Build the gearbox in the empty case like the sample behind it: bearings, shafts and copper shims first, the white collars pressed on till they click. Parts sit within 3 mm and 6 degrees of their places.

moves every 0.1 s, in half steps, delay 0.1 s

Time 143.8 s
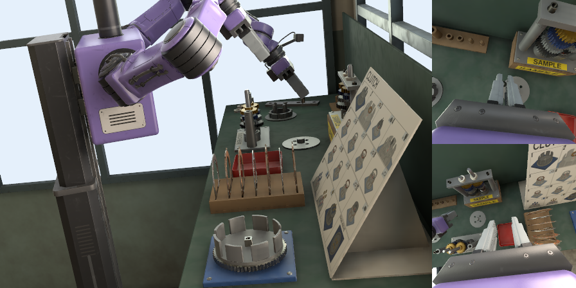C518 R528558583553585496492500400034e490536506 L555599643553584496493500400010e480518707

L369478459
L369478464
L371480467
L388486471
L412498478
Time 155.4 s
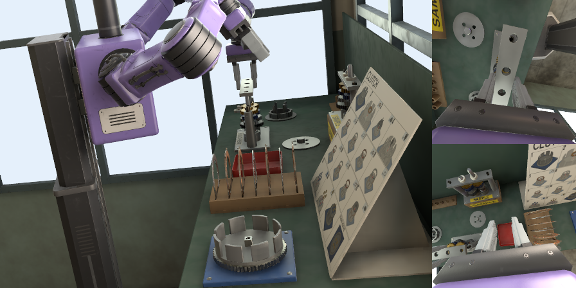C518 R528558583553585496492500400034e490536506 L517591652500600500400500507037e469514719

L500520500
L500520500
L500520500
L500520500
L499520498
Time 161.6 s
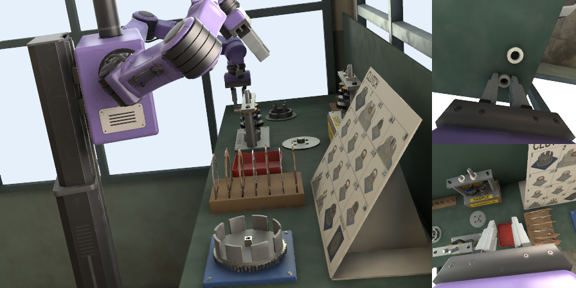C518 R528558583553585496492500400034e490536506 L511631755500600501400500507026e433544752

L506424413500486500500
L507430382501482502500
L508436368500480500500
L508442360498478501500
L509444358498478501500
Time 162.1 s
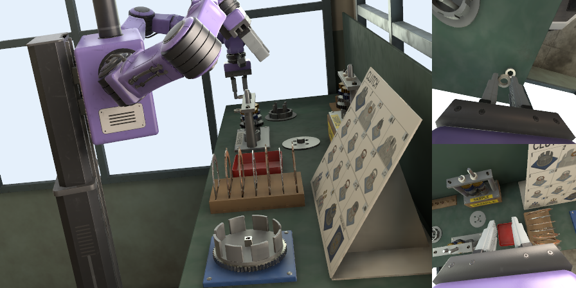C518 R528557583553585496492500400034e490536506 L512617739500600501400500498026e432539751

L509446358498478501500
L509446358498478501500
L509446358497480499500
L509444358497480499500
L509444358497480499500
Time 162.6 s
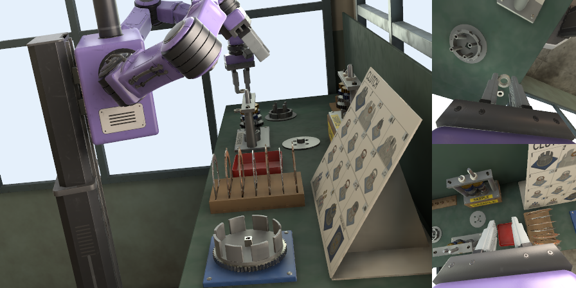C518 R528558583553585496492500400034e491536506 L514605710500600501402500483026e441530746

L509444358497478499500
L510444357497478499500
L510446357497478499500
L510448357498480501500
L510456357498480501500
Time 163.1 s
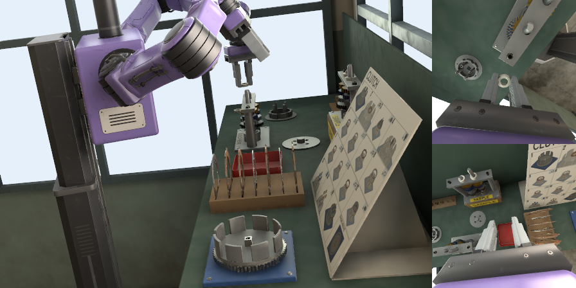C518 R528558583553585496492500400034e491536506 L515594682500600501405500468026e454520736

L508478377498482501500
L505512411497484499500
L504530451
L501528478
hold
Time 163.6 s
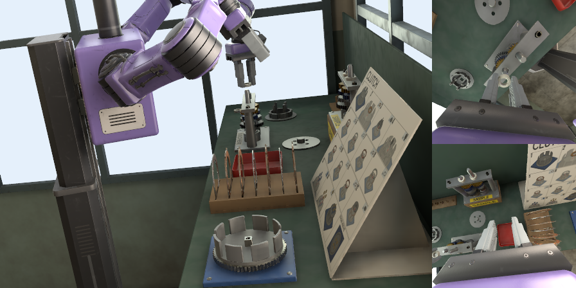C518 R528558583553585496492500400034e490536506 L517591660500600501410500457026e466516723

hold
hold
hold
L503508501
L504514500
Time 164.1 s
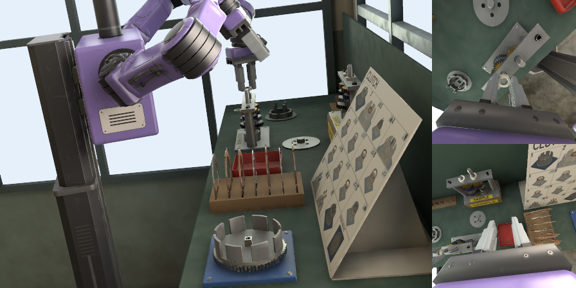C518 R528558583553585496492500400034e490536506 L517593659500600500410500457026e467516723

L504520500
L502520499
L500520500
L500520500
L498520501
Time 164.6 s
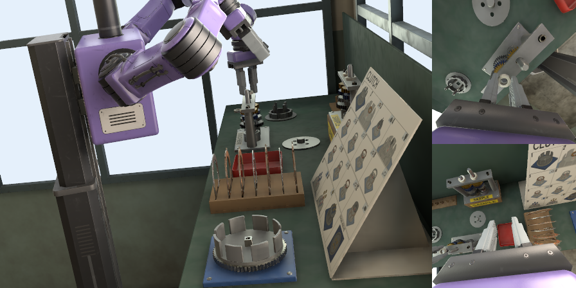C518 R528558583553585496492500400034e490536506 L517596659500600500410500457026e469517723

L498520501
L498520501
L498520501
L500522500
L500528500
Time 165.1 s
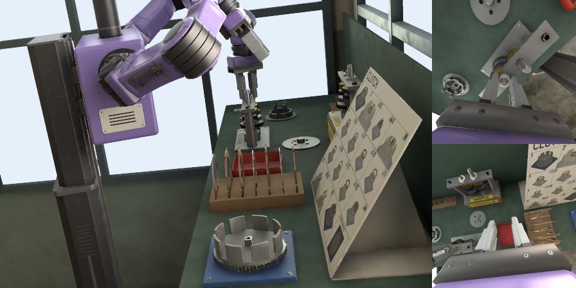C518 R528557583553585496492500400034e490536506 L517599659500600500410500457026e470519723

hold
hold
hold
hold
L501514502
L500504500
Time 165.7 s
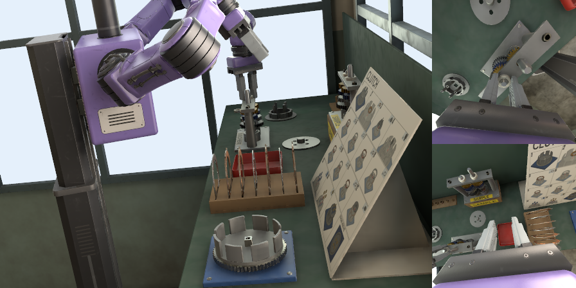C518 R528557583553585496492500400034e491536506 L517600659500600500410500457026e470519723

L500502500
hold
hold
hold
L500500500500500500514
hold
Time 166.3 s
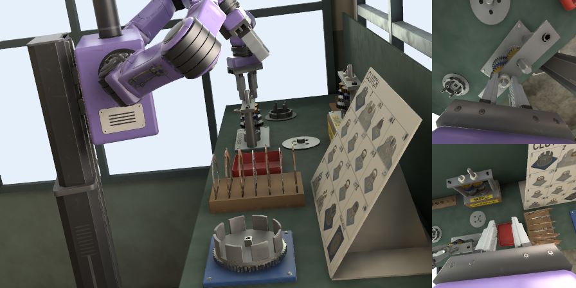C518 R528557583553585496492500400034e490536506 L517600659500600500410500457026e470519723

L500498500
L501492502
L500462504
L498434515
L493440551
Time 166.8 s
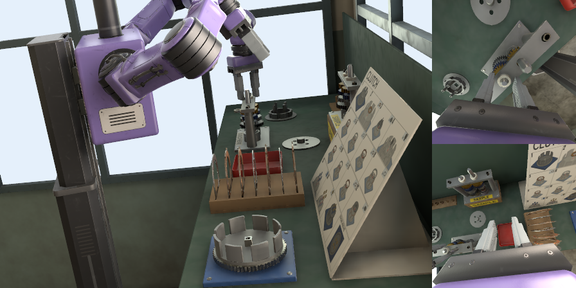C518 R528557583553585496492500400034e490536506 L517599659500600500410500457040e469518723

L487472592
L484514626
L484542637
L483556640501500502500
L484562637
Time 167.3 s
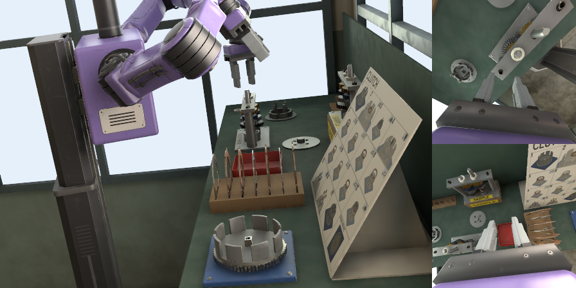C518 R528557583553585496493500400034e490536506 L515594676501600500410500457040e457519734

L483562636
L484562637
L482562638
L483562640
L482562638
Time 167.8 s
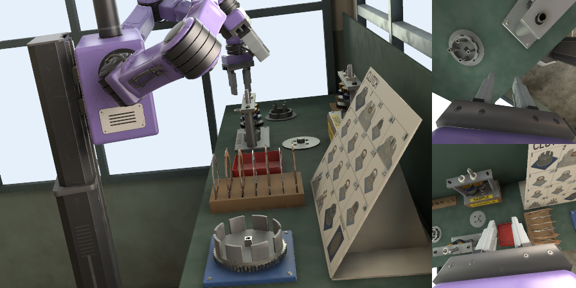C518 R528557583553585496493500400034e490536506 L512606704500600499410500457040e442530746

L482562638
L483562636
L484562630
L487560608
L490554581
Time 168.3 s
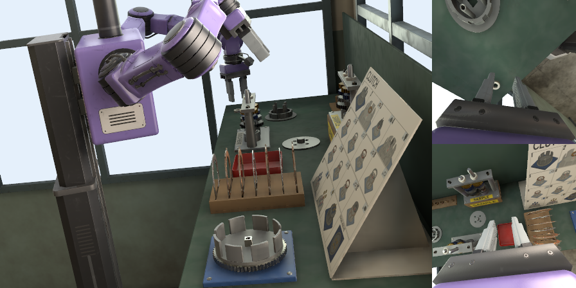C518 R528557583553585496493500400034e490536506 L509618731500600499410500457040e430541752

L493536546
L497520523
hold
hold
hold
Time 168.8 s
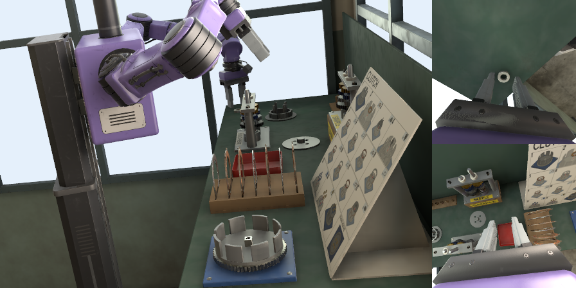C518 R528557583553585496492500400034e490536506 L507625741500600500410500457040e428545753

L500508500
L500516500
L500524500
L500526500
L501522502
L500518500
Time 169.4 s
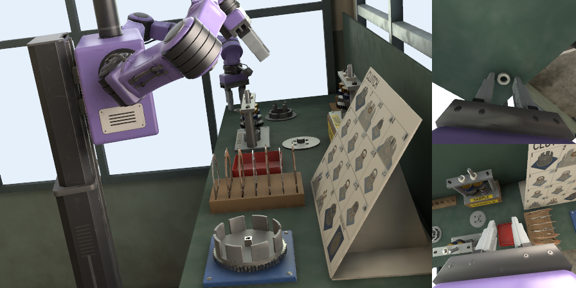C518 R528557583553585496492500400034e490536506 L507628742500600500410500457040e429545753

hold
hold
hold
hold
L500500500500500500460
hold
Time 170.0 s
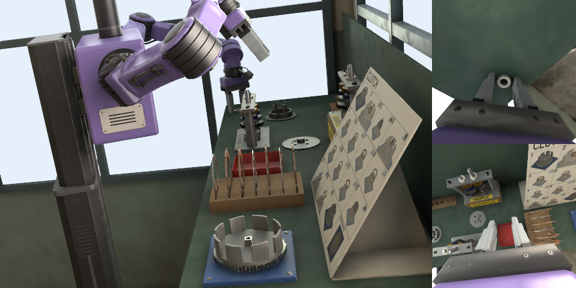C518 R528557583553585496492500400034e490536506 L507631742500600500410500457040e430545753

hold
hold
L500484493
L500456481
L504430456
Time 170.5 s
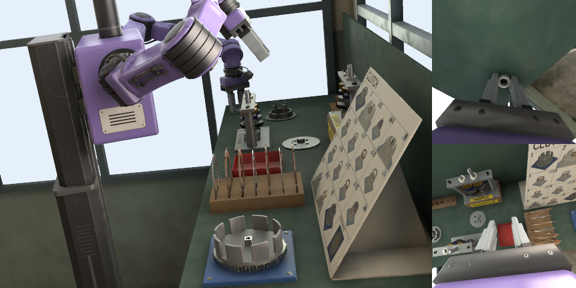C518 R528558583553585496492500400034e490536506 L507630741500600500410500457027e430545753

L507422426
L509426397
L510434380
L512440375
L512442375
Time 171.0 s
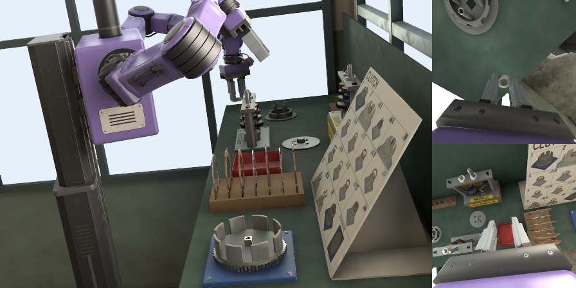C518 R528558583553585496492500400034e490536506 L509615724500600501410500457027e432539751

L511444373
L511442373
L512442372
L512442372
L512442372
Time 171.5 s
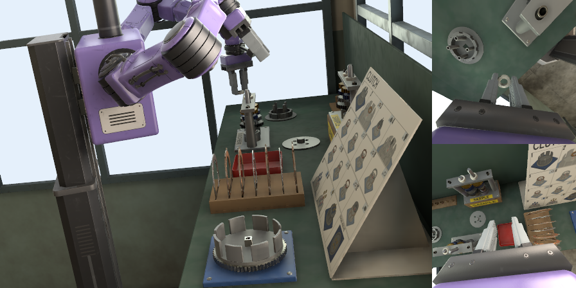C518 R528557583553585496492500400034e491536506 L511604699500600501410500457027e443528745

L511442373
L511442373
L511442373
L512442372
L512442372
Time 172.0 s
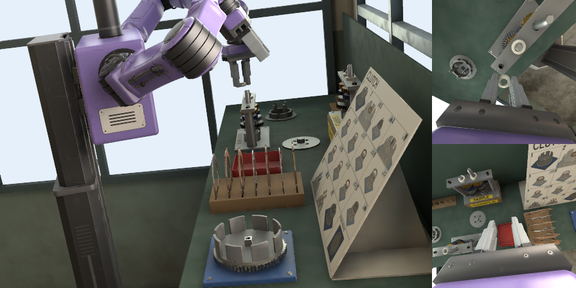C518 R528557583553585496492500400034e491536506 L514592674500600501410500457027e456518734

L512446372
L512454372
L510478392
L507510426
L505530462
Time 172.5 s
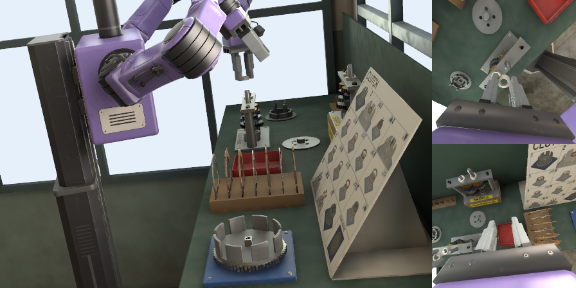C518 R528558583553585496492500400034e491536506 L516583649500600501410500457027e468512717

L504528486
hold
hold
hold
hold
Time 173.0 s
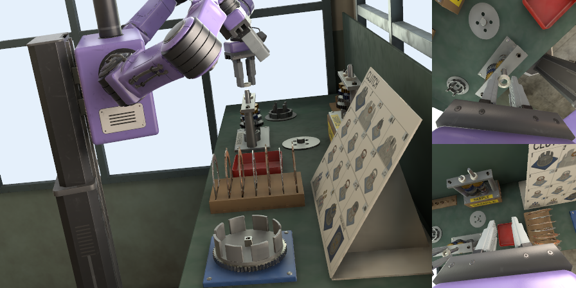C518 R528557583553585496492500400034e490536506 L516587646500600500410500457027e472513714

L500506500
L499510498
L499518498
L499522498e505502497
L500526500e505504497
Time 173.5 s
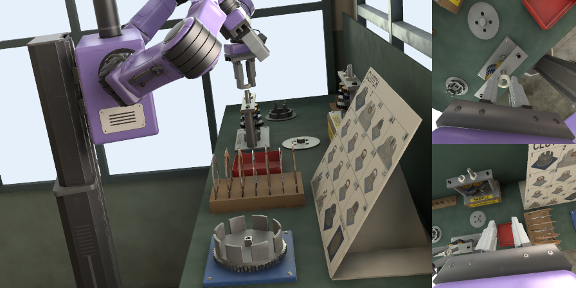C518 R528558583553585496492500400034e490536506 L516589646500600500410500456027e472513714

L500530500
L499540503
L501550502
L501556502
L500556500
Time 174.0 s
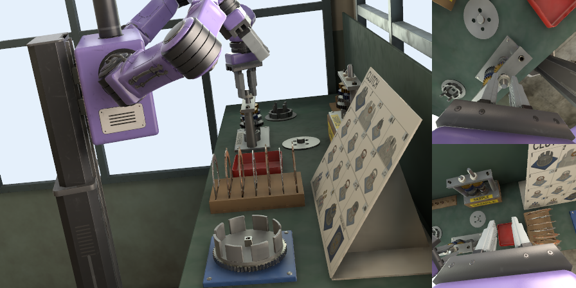C518 R528557583553585496492500400034e490536506 L516596646500600500410500457027e474515714

L500540500
hold
L500524500
L500522500
L500512500
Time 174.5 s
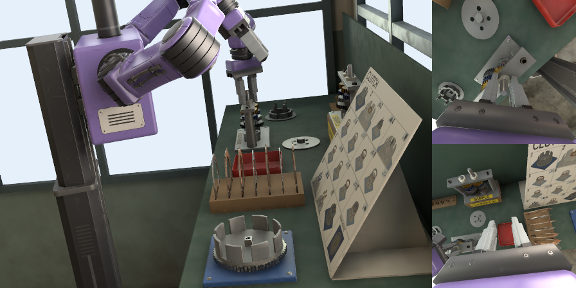C518 R528557583553585496493500400034e491536506 L516600646501600500410501456027e476517714

L500502500
L500500500
hold
hold
hold
L500498500500500500537
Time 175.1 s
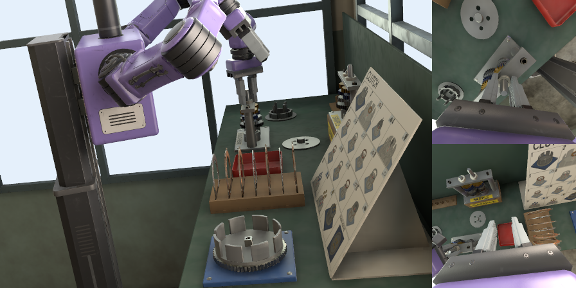C518 R528557583553585496492500400034e490536506 L516600646500600500410500457027e475517714

hold
L500496500
L500490500
L497466499
L494434501
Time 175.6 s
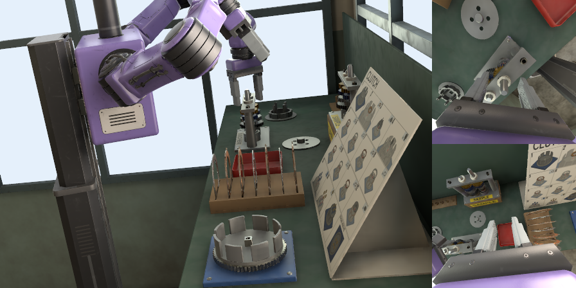C518 R528557583553585496492500400034e490536506 L516599646500600500410500457064e475517714

L486402504
L476382507
L466372509
L462370511
L462372511501500502500
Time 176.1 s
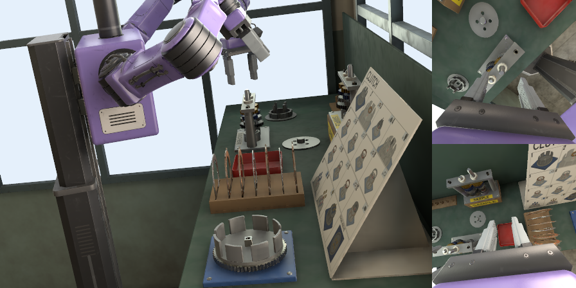C518 R528558583553585496492500400034e490536506 L513581647501600500410501456064e468511716

L464378510
L469396507
L475418505
L484450505
hold
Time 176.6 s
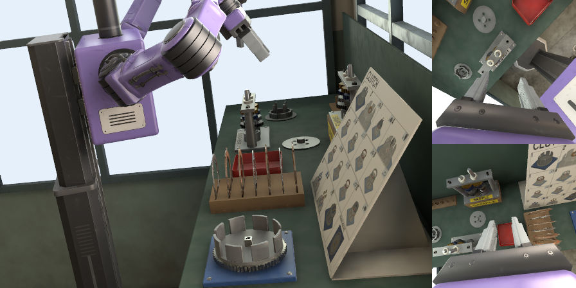C518 R528557583553585496492500400034e490536506 L506558649500600500410500457064e458503717

hold
hold
hold
hold
hold
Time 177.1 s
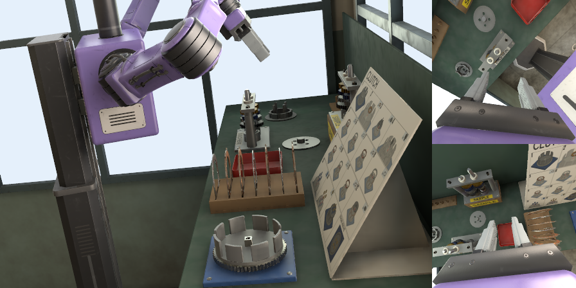C518 R528558583553585496492500400034e490536506 L505555649500600501410500457064e457503717

hold
hold
hold
hold
hold
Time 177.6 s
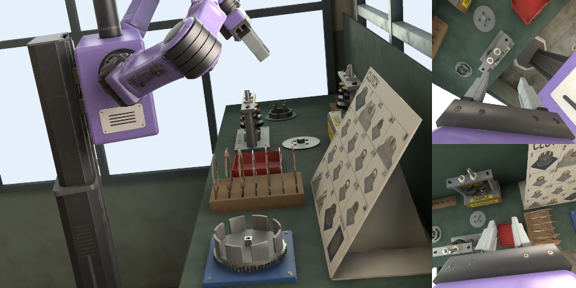C518 R528557583553585496492500400034e490536506 L505555649500600501410500456064e457503717

done
